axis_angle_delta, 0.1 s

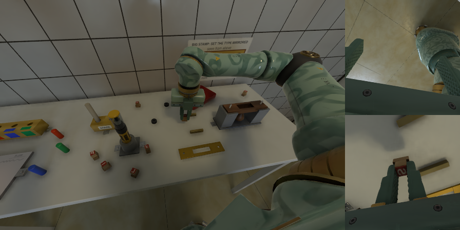R 481 -255 838, 1 0 -100, -54 -84 0, 15. L 342 456 1149, 0 0 -100, 0 -100 0, 110. Base. Head -31 45. Camera 230 -42 1177, 60 -37 -71, -52 -85 0

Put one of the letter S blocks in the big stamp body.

right position: -0.8 -1.8 1.8; rotation: 0.01 0.01 -1.00 21.9; gripper: 0.0
left position: 0.0 0.0 0.0
base: 0.0 0.0 0.0
